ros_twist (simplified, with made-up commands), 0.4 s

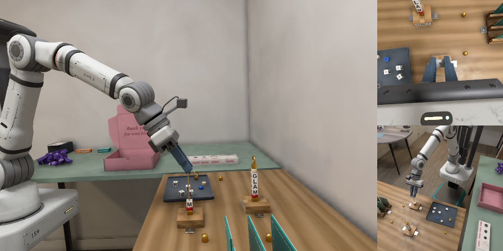R 690 -58 155, 52 8 -85, 15 -99 0, 15. Camera 802 -620 329, -18 98 -11, 98 17 -6

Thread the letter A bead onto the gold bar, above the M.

twist: {linear: {x: 0.000, y: -0.002, z: -0.047}, angular: {x: 0.00, y: 0.00, z: 0.00}}
gripper: {position: 0.000}
